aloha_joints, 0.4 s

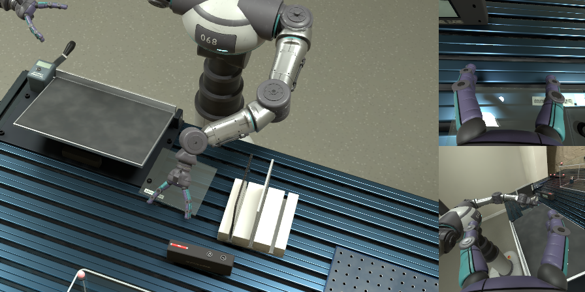R joints 148 63 9 52 28 -109 9, 314 -354 268, 17 98 -7, 95 -18 -27, 83, tips 0 -50 96, 8 49 97, -8 49 97. L joints 81 10 86 59 41 51 -25, 549 45 13, 76 -5 -65, -6 -100 0, 83, tips 0 50 96, 8 -49 96, -8 -50 96. Torso joints 220. Camera 1446 368 1500, -60 -14 -79, -32 94 7
[1.415, 0.178, 1.502, 1.027, 0.715, 0.893, -0.431, 1.00, 0.000, 0.050, 0.096, 0.008, -0.049, 0.096, -0.008, -0.050, 0.096, 2.586, 1.096, 0.156, 0.916, 0.487, -1.899, 0.162, 1.00, 0.000, -0.050, 0.096, 0.008, 0.049, 0.097, -0.008, 0.049, 0.097, 0.220]

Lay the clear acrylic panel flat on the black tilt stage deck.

[1.439, 0.391, 1.466, 1.415, 0.695, 1.026, -0.350, 1.00, 0.000, 0.050, 0.096, 0.008, -0.049, 0.096, -0.008, -0.049, 0.096, 2.584, 1.095, 0.157, 0.915, 0.488, -1.899, 0.162, 1.00, 0.000, -0.050, 0.096, 0.008, 0.049, 0.097, -0.008, 0.049, 0.097, 0.220]
